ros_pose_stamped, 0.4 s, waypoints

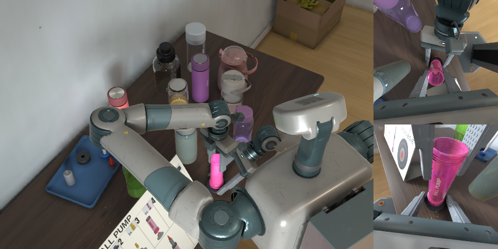R 407 12 767, 16 71 -69, 98 -21 0, 70. L 407 12 886, 0 -1 -100, -99 -15 0, 43. Base. Camera -386 584 2245, 56 -32 -76, -53 -85 -3
right_pose: {position: {x: 0.4072, y: 0.0118, z: 0.7670}, orientation: {x: -0.716, y: -0.577, z: -0.307, w: 0.246}}
right_gripper: {position: 0.0701}
left_pose: {position: {x: 0.4073, y: 0.0116, z: 0.8864}, orientation: {x: 0.758, y: -0.652, z: 0.004, w: 0.003}}
left_gripper: {position: 0.0435}
base: {forward: 0.0000, left: 0.0000, turn_left: 0.000}

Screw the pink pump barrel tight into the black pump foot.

right_pose: {position: {x: 0.4069, y: 0.0120, z: 0.7656}, orientation: {x: -0.715, y: -0.580, z: -0.305, w: 0.246}}
right_gripper: {position: 0.0603}
left_pose: {position: {x: 0.4079, y: 0.0134, z: 0.8849}, orientation: {x: 0.333, y: -0.943, z: 0.002, w: -0.002}}
left_gripper: {position: 0.0333}
base: {forward: 0.0006, left: 0.0001, turn_left: 0.000}
